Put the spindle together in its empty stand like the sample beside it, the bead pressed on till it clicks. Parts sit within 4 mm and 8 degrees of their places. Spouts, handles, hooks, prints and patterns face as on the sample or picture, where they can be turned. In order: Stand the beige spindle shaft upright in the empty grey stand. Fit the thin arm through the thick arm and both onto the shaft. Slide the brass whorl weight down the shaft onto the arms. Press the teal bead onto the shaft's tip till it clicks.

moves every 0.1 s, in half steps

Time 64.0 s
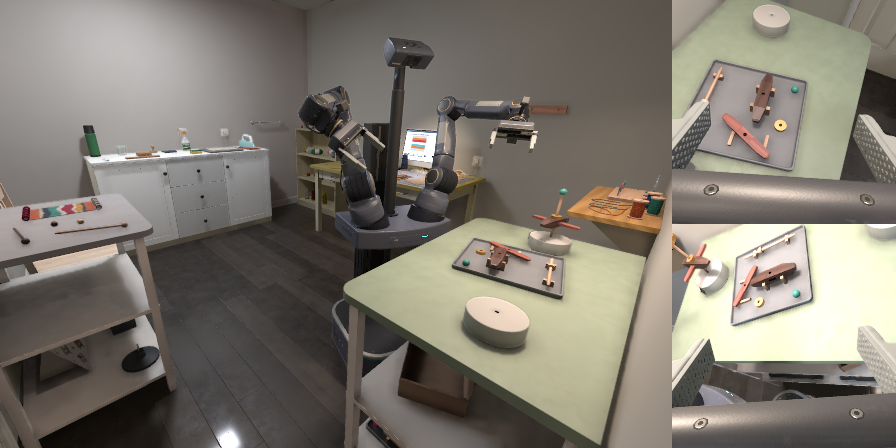C520 R531529475579557476448542426110e502487564 L652524513457552426412494547110e633492621

hold
hold
B501499499
B502498498
B502496498
B503495498
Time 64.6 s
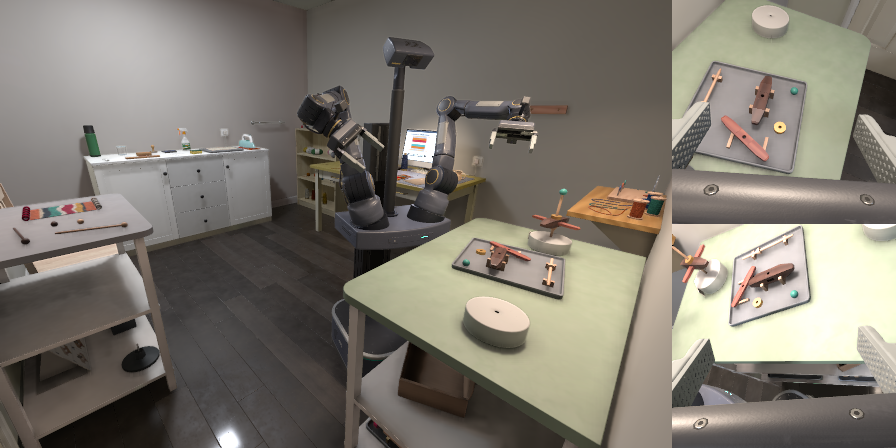C520 R530529474579557476447542426110e502487564 L651524512457552427412494548110e633492620

B503494497
B504493496
B504493495
B505492495
B505492495
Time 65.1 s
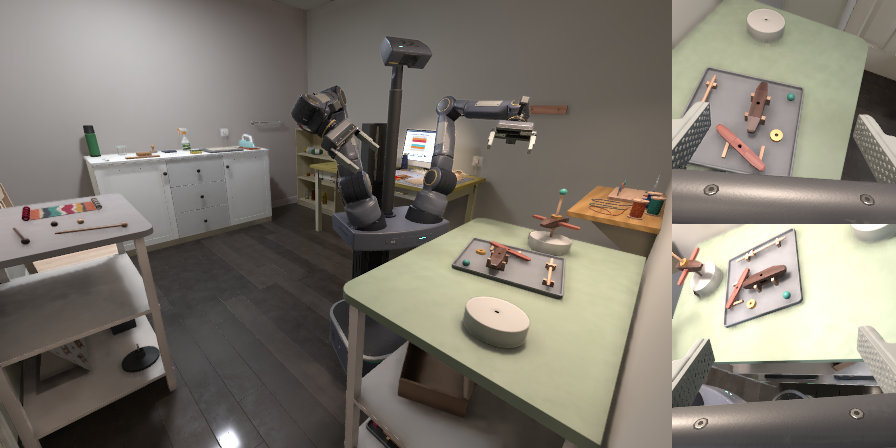C520 R526529471578557475446542427110e499487561 L647524507455552427413494549110e631492616

B506491495
B506491494
B506491494
B505491494
B505491495
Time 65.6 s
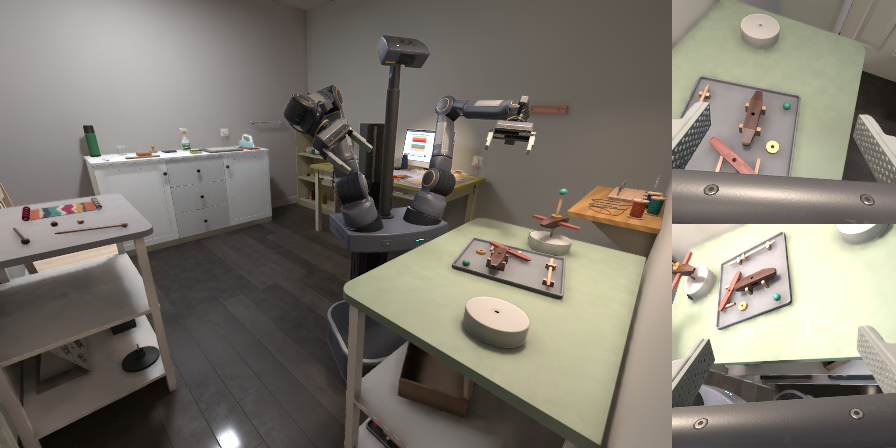C520 R520529467578557473445542428110e495487558 L642524501454552428414494551110e628492610

B505492495
B505492495
B504493496
B504494497
B503495497
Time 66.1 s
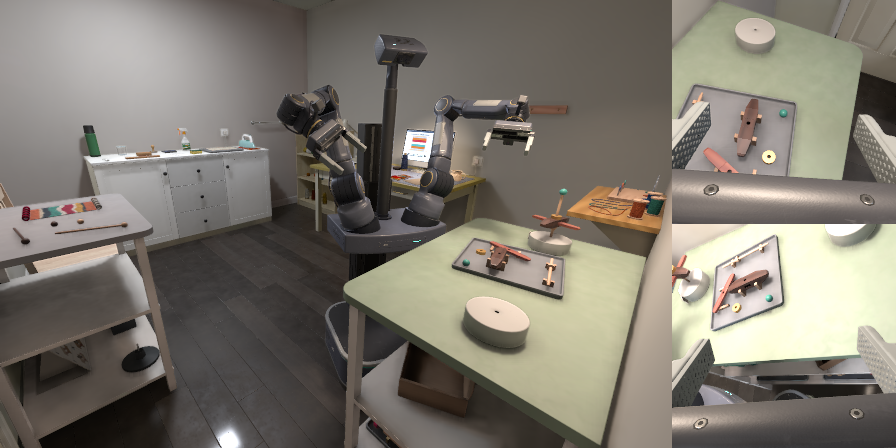C520 R515529465577557472444542429110e492487556 L638524496453552429415494552110e625492605

B502496497
B501497498
hold
hold
hold
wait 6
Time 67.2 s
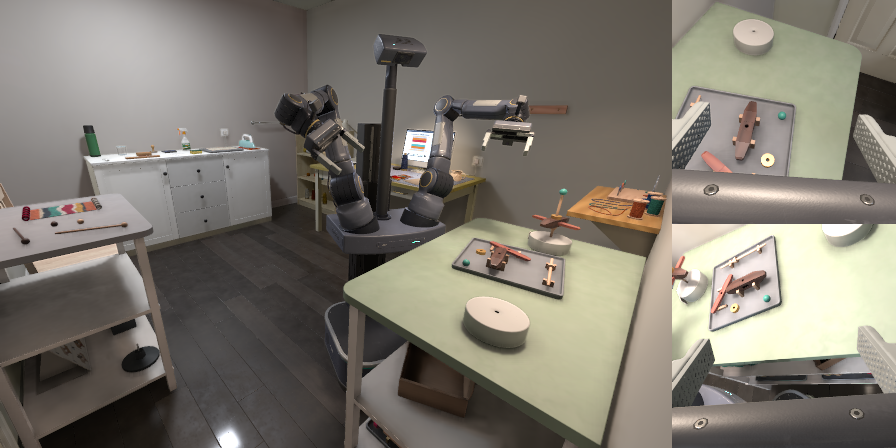C520 R514529464577557472443542429110e491487555 L637524495453552429415494553110e625492604

hold
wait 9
B501495500
B502486500
B504473500
B505461500
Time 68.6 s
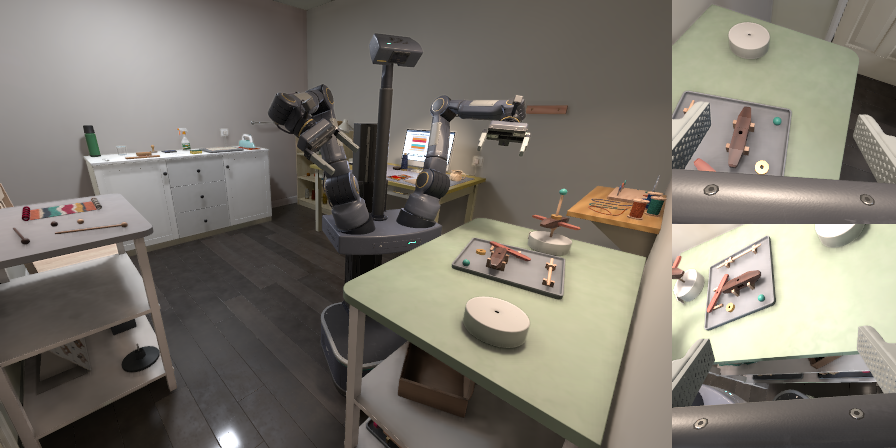C520 R508529461577557471443541429110e485487553 L630524492452552429415494553110e619492601

B507452500
B508444499
B509439499
B509436500
B509435500
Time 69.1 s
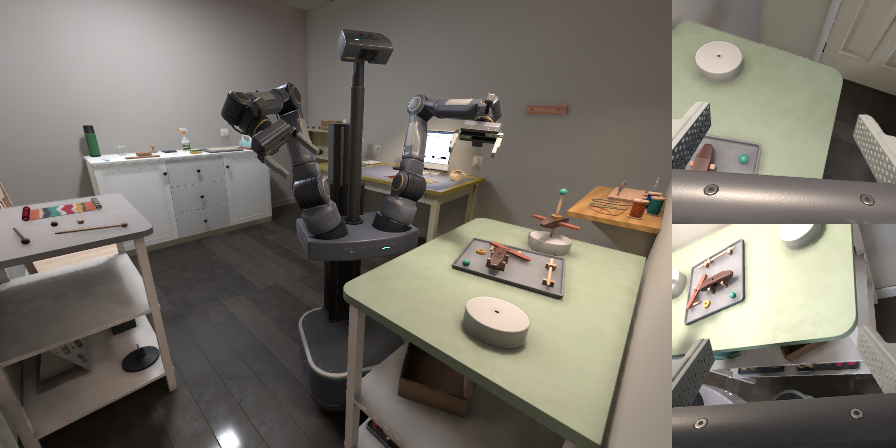C520 R478529447577557471443542429110e458487540 L601524478452552429415494553110e592492588

B509437500
B509439500
B508447500
B507454499
B505464499
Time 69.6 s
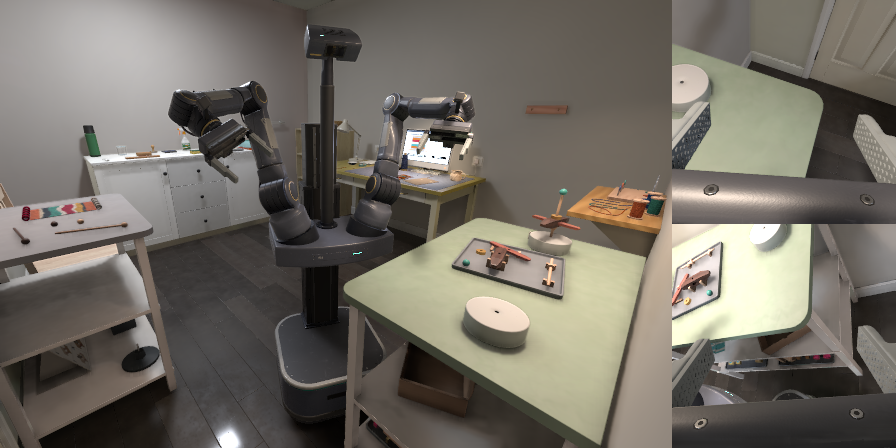C520 R451529435577557471443542429110e430487527 L574524466452552429415494553110e564492576

B503476500
R503498503 L503500503 B502489500
B504494496
B509490485
B517479472
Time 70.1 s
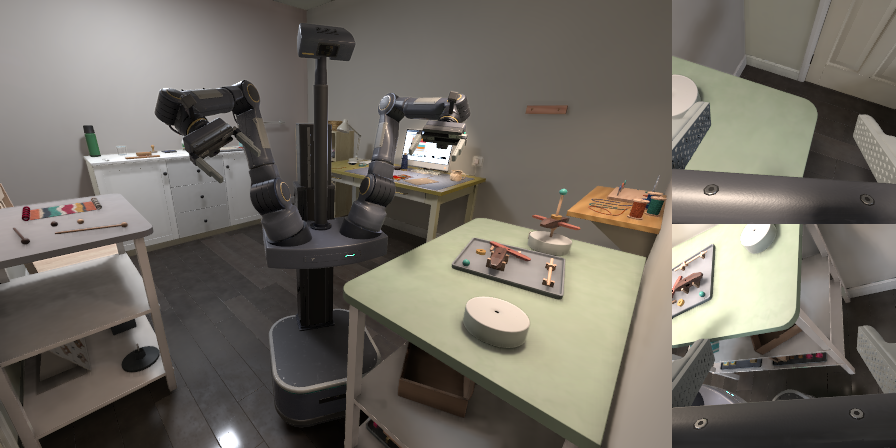C520 R443528432576557469441541431110e423487524 L567524459450552430417494555110e558492570

B524468459
B530461449
B535454440
B537451435
B538448432
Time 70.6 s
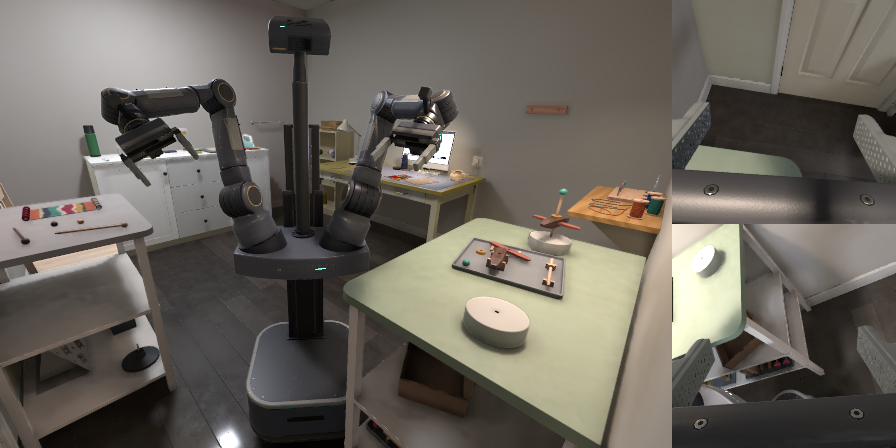C520 R404529422568557454428542445110e406487516 L531524422437552443430494571110e547492535

B539448431
B537451436
B533457443
B529462450
B522472462
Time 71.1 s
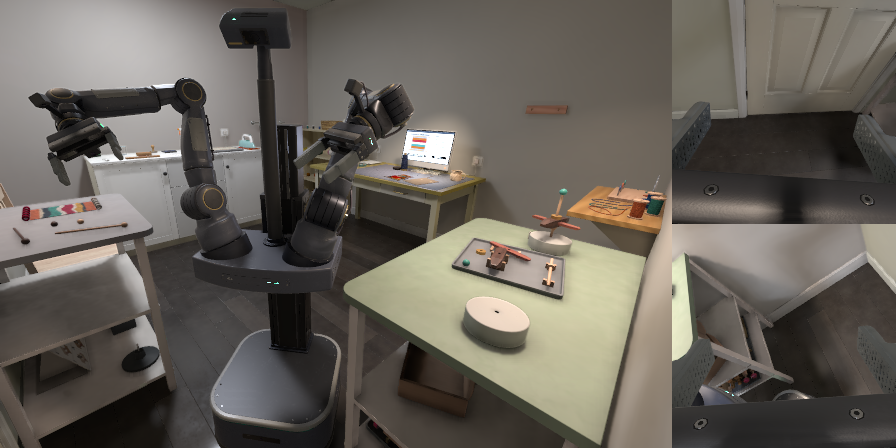C520 R366529419558557441419542460110e384487512 L490524395427552456446494584110e526492499

B515481474
B507491487
hold
hold
hold
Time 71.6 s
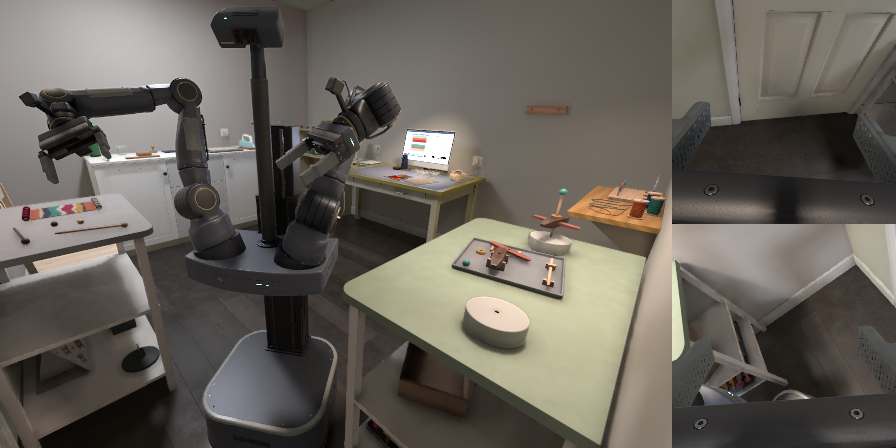C520 R358529421555557439417542464110e379487512 L481524391425552460450494586110e520492492

hold
hold
hold
hold
L523510506503498495460
L549520512509498490460
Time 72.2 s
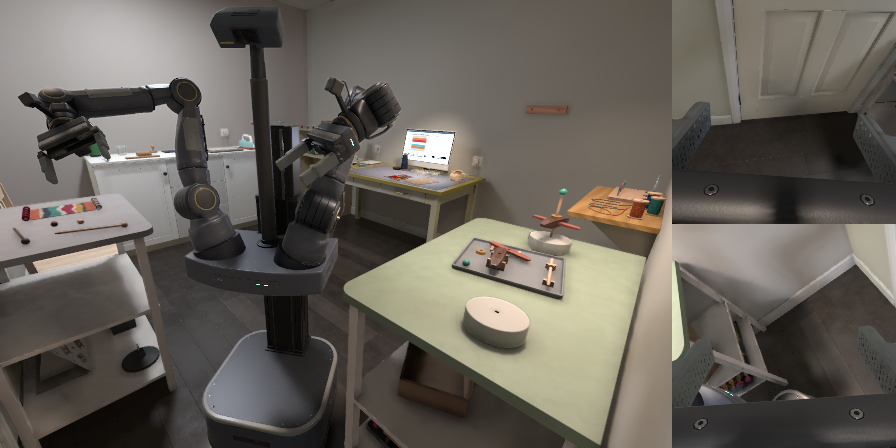C520 R357529421555557439417542464110e379487512 L482525391426554460449494586110e520492492

L574530518514498485460
L591538522517496479500
L601544524520496478500
L603546527520496478460
L603544527520496478460
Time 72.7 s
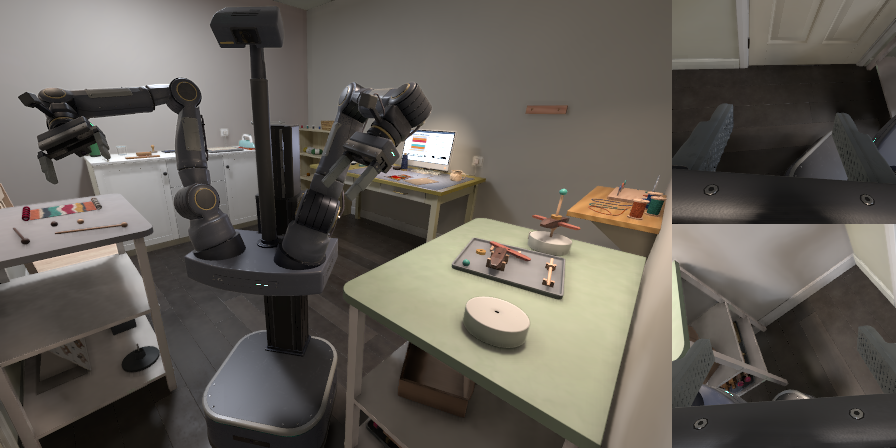C520 R357529421555557439417542464110e379487512 L505535396437571467445490583069e517490490

L603542525520494476460
L603544525520494476500
L601542524520496478500
L605542527520496476500
L605542527520496476500
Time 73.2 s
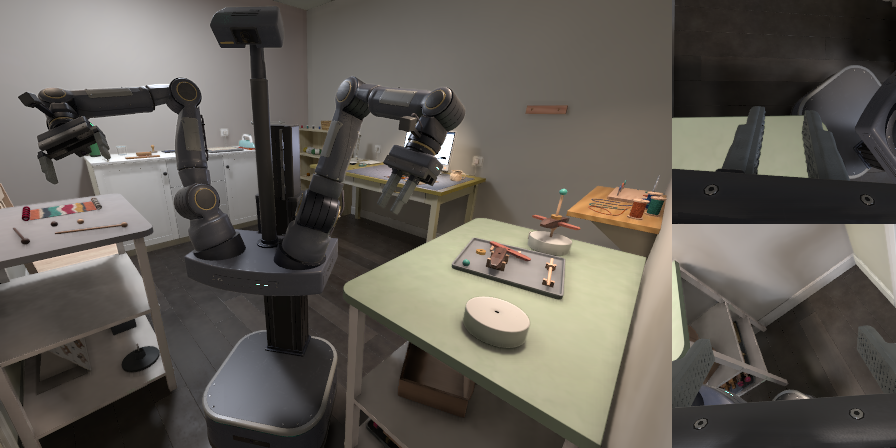C520 R357529421555557439417542464110e379487512 L533546403455587479439488579029e516487480

L603542527518496478500
L605542525518496478500
L603540525520496476500
L601540526520496476500
L605540527520496476500
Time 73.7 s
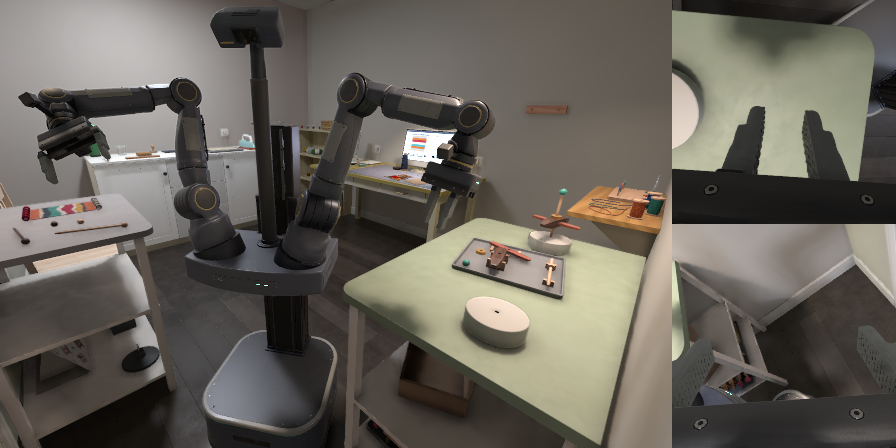C520 R357529421555557439417542464110e379487512 L558556409472596492435487575029e517486464

L605540527518494476500
L603540527518494478500
L603538527518496478500
L605538527520496476500
L603538527518496476500
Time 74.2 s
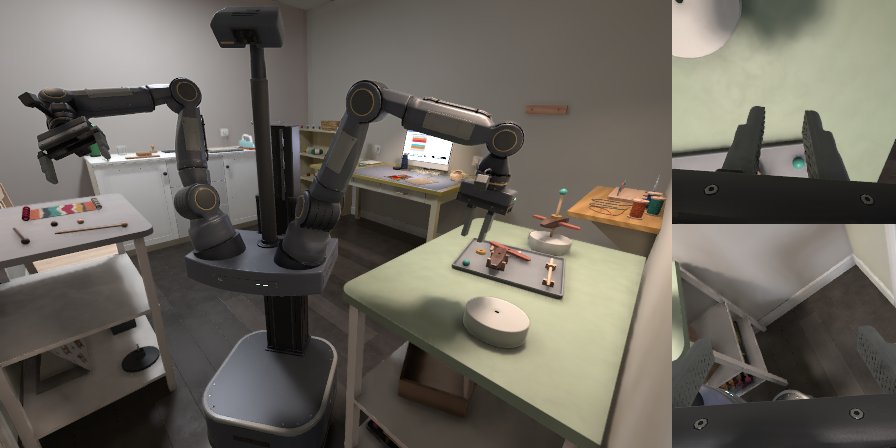C520 R357529421555557439417542464110e379487512 L588567417494599510428489569029e523491444

L605538527518496476500
L605538525518496476500
L601536524518496478500
L601534526518496478500
L603534527518496476500
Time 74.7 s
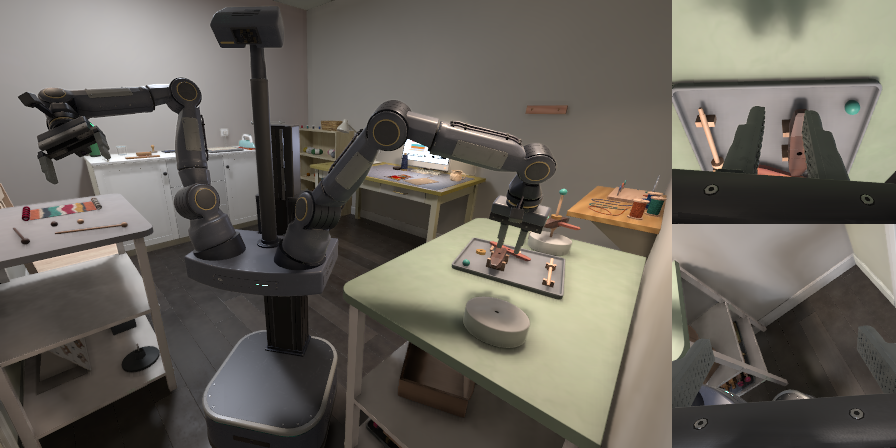C520 R357529421555557439417542464110e379487512 L616577424513595528424492564029e534505428

L603536527518496476500
L603534525518496476500
L601534526518496476500
L597532525518496478500
L586528521515496481500
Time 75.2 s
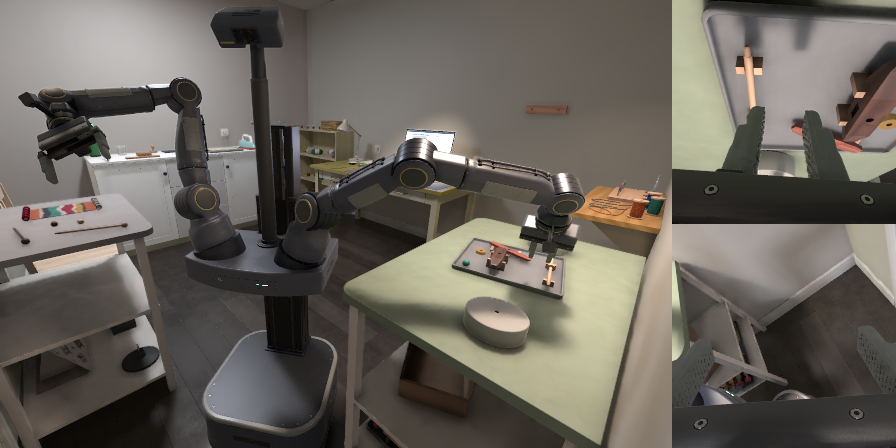C520 R358529421555557439417542464110e379487512 L643587431530584544420497560029e549526421

L566520516510498484500
L541512510507500489500
L519504505
hold
L500498502499500498500
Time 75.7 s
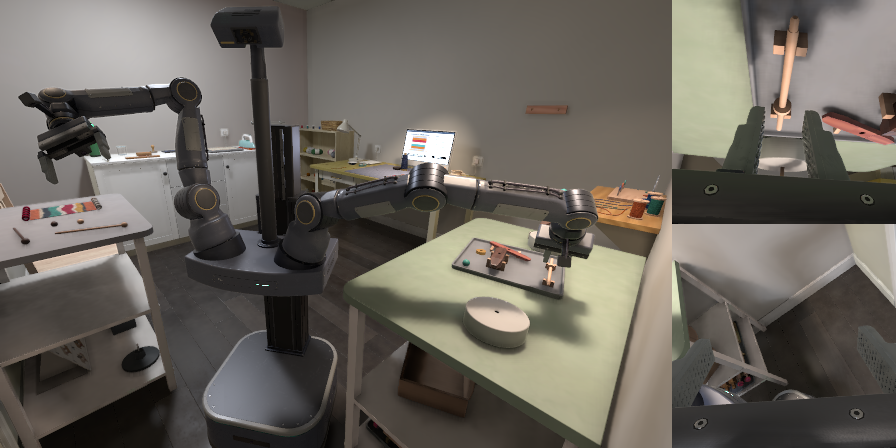C520 R358529421555557439417542464110e379487512 L653590433536579550419499559029e556537422

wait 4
L498496501
hold
L498496501
L498496501
hold
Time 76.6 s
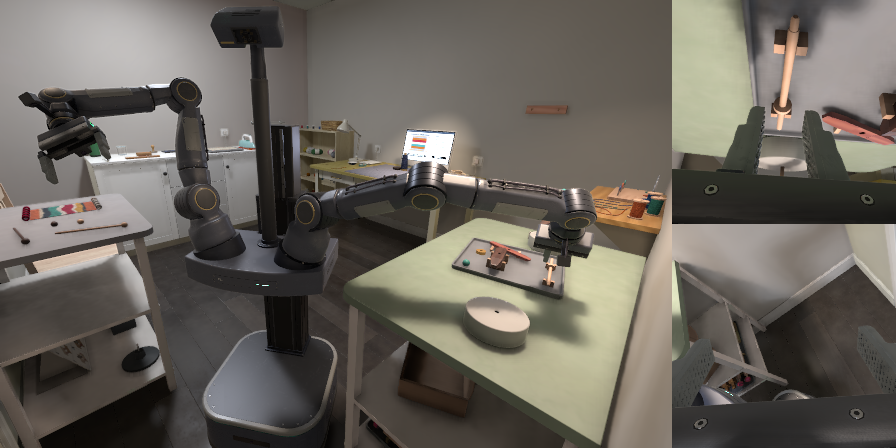C520 R358529421555557439417542464110e379487512 L653590433537579549419500559029e555536422

hold
L507516514
L514536526
L518548529
L515546524
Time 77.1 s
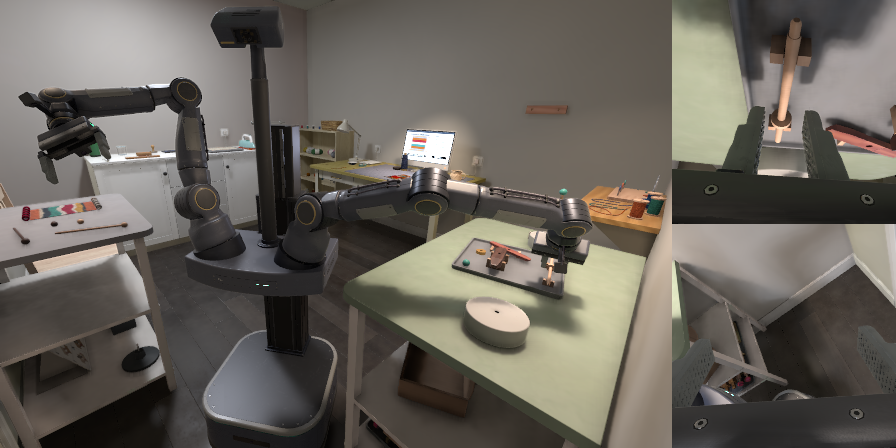C520 R358529421555557439417542464110e379487512 L656598438536579549419500559029e558540423

L512538519
L507526514
L502512507
hold
L500498502
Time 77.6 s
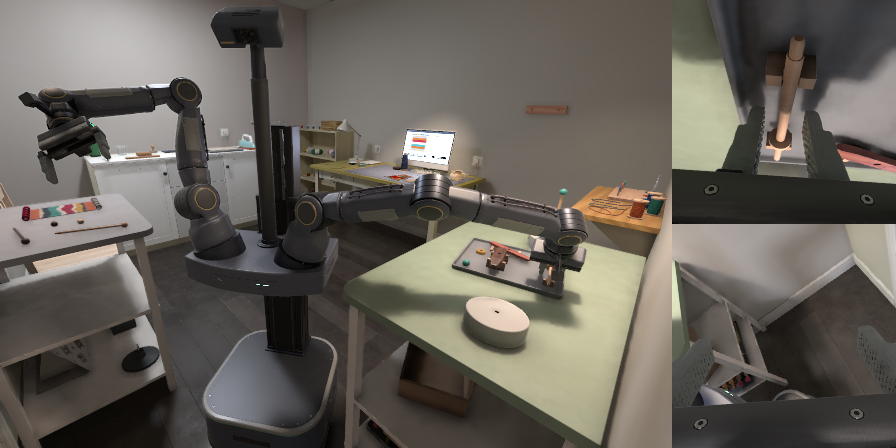C520 R358529421555557439417542464110e379487512 L658603440537579549419500559029e560544424

hold
L498498501500500500471
hold
hold
hold
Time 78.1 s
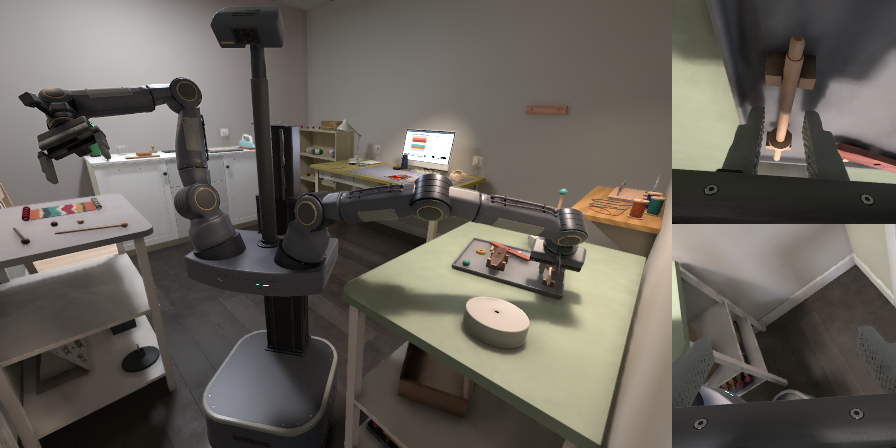C520 R358529421555557439417542464110e379487512 L658603440537579549419500559023e560544424

hold
hold
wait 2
L500494502
L498476501
L494454499498500501500
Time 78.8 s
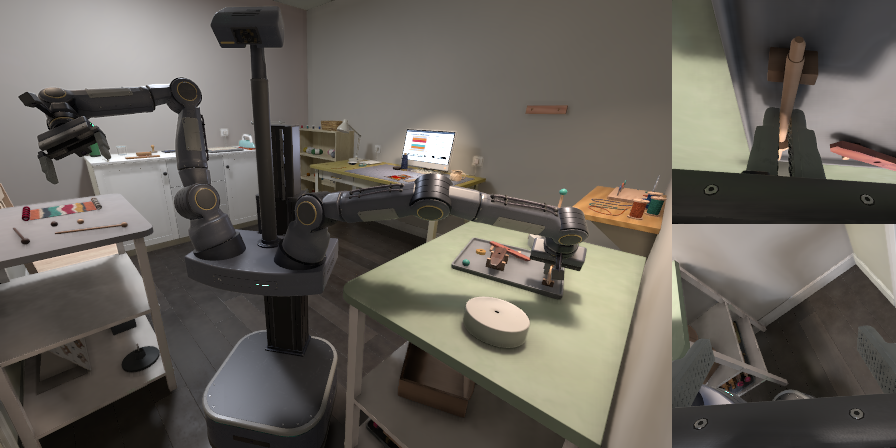C520 R358529421555557439417542464110e379487512 L658601440536579549419500559007e560543425

L476438488485494504500
L454436477469488507500
L430444465454482512500
L414454455443478515500
L409458449439476516500
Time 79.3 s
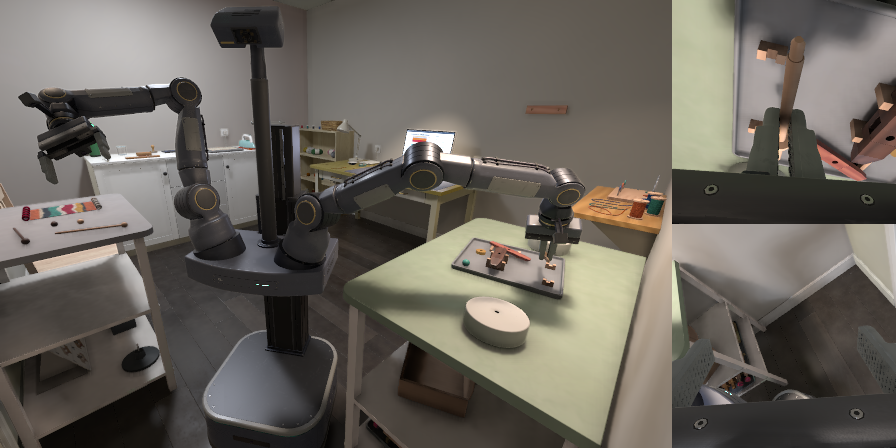C520 R358529421555557439417542464110e379487512 L644587433525593526413510548007e553523429

L409460449439476516500
L409458449436476517500
L409456449438476518500
L411454450439476516500
L412450448437476516500
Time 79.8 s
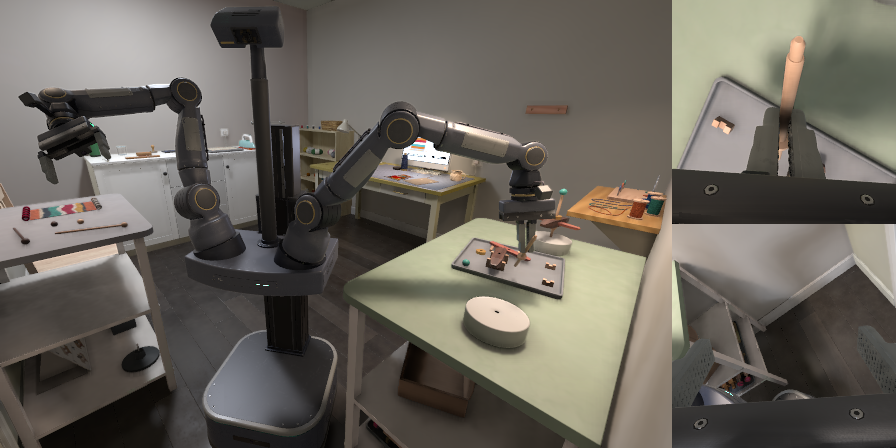C520 R358529421555557439417542464110e379487512 L621576420511596475403516519007e539501442

L412448448437476516500
L415448451439476516500
L421450454440478516500
L427452460445480514500
L445464470460486511500
